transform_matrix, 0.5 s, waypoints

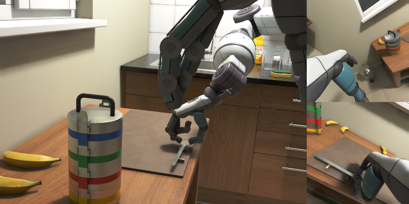R 551 -202 23, 3 12 -99, 99 -15 1, 9, tips 24 36 133, 27 76 135, 9 55 82. L 502 499 364, 0 0 -100, -100 0 0, 119, tips 22 14 152, 30 -130 154, 6 -130 154. Base. Camera 564 862 447, 9 -96 -26, -99 -10 5
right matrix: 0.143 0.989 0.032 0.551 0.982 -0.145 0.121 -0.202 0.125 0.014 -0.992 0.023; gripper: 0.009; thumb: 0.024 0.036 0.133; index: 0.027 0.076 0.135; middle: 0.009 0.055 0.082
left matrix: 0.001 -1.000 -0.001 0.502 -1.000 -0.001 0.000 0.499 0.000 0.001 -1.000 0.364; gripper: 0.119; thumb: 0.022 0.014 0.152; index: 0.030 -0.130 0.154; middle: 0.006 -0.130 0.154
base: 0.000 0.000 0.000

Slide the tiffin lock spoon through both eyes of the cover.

right matrix: 0.107 0.994 0.013 0.626 0.986 -0.108 0.126 -0.183 0.127 -0.001 -0.992 0.109; gripper: 0.000; thumb: 0.025 0.044 0.130; index: 0.028 0.068 0.131; middle: 0.009 0.056 0.080
